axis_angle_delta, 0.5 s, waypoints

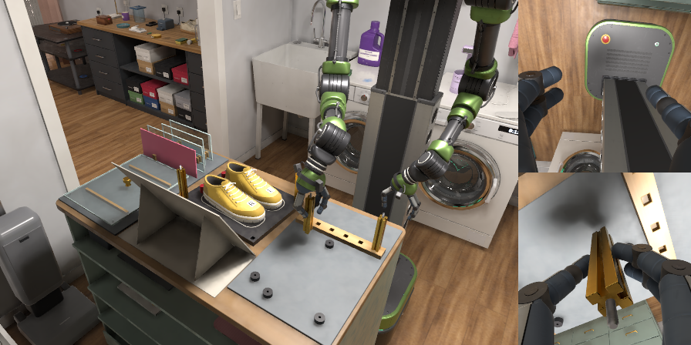R 577 -20 1000, -5 2 -100, -92 38 5, 21, tips 0 -17 145, 12 15 145, -12 27 146. L 186 141 827, 0 0 -100, 0 -100 0, 83, tips 0 51 145, 12 -49 147, -12 -50 146. Base. Camera 1411 400 1748, -67 -49 -55, -59 81 0

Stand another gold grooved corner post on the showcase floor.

right position: 8.2 -12.5 0.2; rotation: 0.08 0.19 -0.98 1.9; gripper: 0.6; thumb: 0.0 0.8 -0.3; index: 0.0 -1.0 -0.4; middle: 0.0 0.0 0.0
left position: 0.0 0.0 0.0; gripper: 8.4; thumb: 0.0 0.0 0.0; index: 0.0 0.0 0.0; middle: 0.0 0.0 0.0
base: 0.0 0.0 0.0
